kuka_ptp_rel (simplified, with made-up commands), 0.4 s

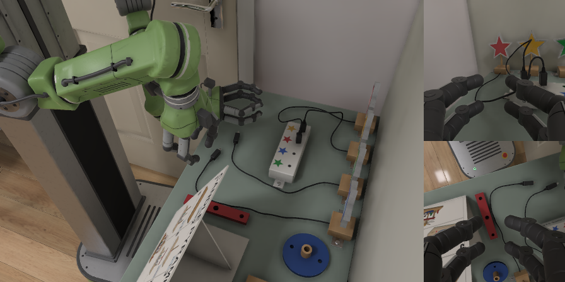R joints -5 -58 83 87 129 147 60, 335 -142 210, -1 13 -99, 37 92 12, 25, tips 18 -20 147, 18 20 147, -18 20 147, -18 -20 147. L joints -57 -32 21 68 56 88 1, 404 139 80, 96 26 -3, 26 -96 -13, 25, tips 19 20 146, 18 -21 146, -18 -21 147, -18 21 147. Torso joints 814. Base. Camera 545 -598 782, -24 62 -75, 96 28 -7

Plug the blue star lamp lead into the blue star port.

R: PTP_REL {A1 -9.18, A2 3.25, A3 -6.76, A4 -1.24, A5 4.76, A6 -9.07, A7 -8.49}
R: GRIP(24.8)
L: PTP_REL {A1 1.40, A2 -6.14, A3 0.37, A4 4.21, A5 0.86, A6 -2.14, A7 -0.32}
L: GRIP(25.4)
